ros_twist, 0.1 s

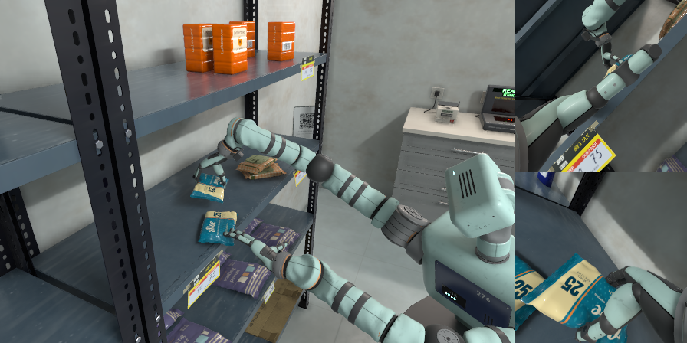R 596 -594 1104, 7 6 -100, 83 -55 2, 60, tips 12 -4 104, 18 70 105, 4 68 106. L 602 -355 997, 38 -65 -66, -34 57 -75, 81, tips 103 -1 26, 22 -117 85, 3 -121 93. Camera 928 311 1592, -44 -79 -42, -88 48 0

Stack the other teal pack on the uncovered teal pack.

right_twist: {linear: {x: 0.051, y: 0.184, z: 0.004}, angular: {x: 0.06, y: -0.04, z: 0.27}}
right_gripper: {position: 0.046}
right_thumb: {thumb_x: 0.000, thumb_y: 0.000, thumb_z: 0.000}
right_index: {index_x: 0.000, index_y: 0.000, index_z: 0.000}
right_middle: {middle_x: 0.000, middle_y: 0.000, middle_z: 0.000}
left_twist: {linear: {x: 0.000, y: 0.000, z: 0.000}, angular: {x: 0.00, y: 0.00, z: 0.00}}
left_gripper: {position: 0.081}
left_thumb: {thumb_x: 0.000, thumb_y: 0.000, thumb_z: 0.000}
left_index: {index_x: 0.000, index_y: 0.000, index_z: 0.000}
left_middle: {middle_x: 0.000, middle_y: 0.000, middle_z: 0.000}
